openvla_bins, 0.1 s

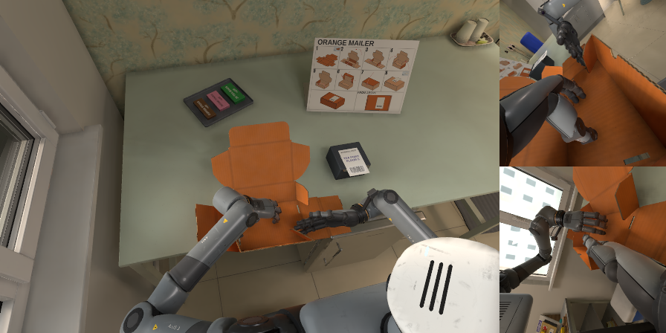R 230 217 865, -49 63 -60, -83 -13 54, 27, tips 58 103 74, 33 140 100, 6 153 101, -22 144 97. L 43 186 978, -2 49 87, -97 22 -14, 68, tips 17 -4 123, 27 -88 125, 6 -89 125, -16 -89 121. Base. Camera 1938, 2 -55 -84

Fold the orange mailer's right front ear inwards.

128 128 127 128 127 125 68 128 128 128 128 125 131 128 128 128 128 128 128 128 128 128 128 128 128 176 128 128 128 128 128 128 128 128 128 128 128 128 128 128 128
